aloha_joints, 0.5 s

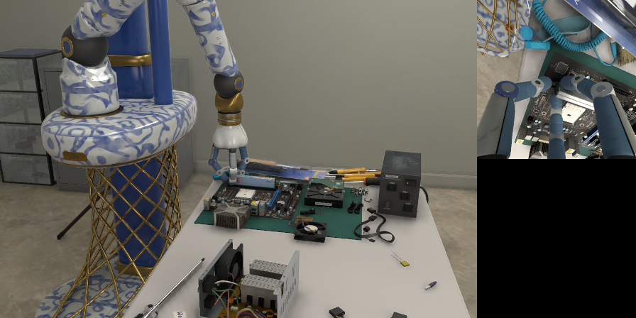R joints -66 48 30 124 -64 25 67, 41 364 24, 0 0 -100, 14 99 0, 14, tips 0 -16 144, 14 7 145, -12 7 144. Torso joints 469. Camera 1198 652 497, -92 -21 -33, -22 98 -1
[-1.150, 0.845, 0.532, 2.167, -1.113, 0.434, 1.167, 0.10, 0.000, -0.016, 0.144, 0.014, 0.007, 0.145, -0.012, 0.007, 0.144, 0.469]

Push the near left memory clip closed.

[-1.089, 0.778, 0.610, 2.195, -1.029, 0.486, 1.094, 0.20, 0.000, -0.022, 0.147, 0.020, 0.012, 0.147, -0.019, 0.011, 0.146, 0.469]
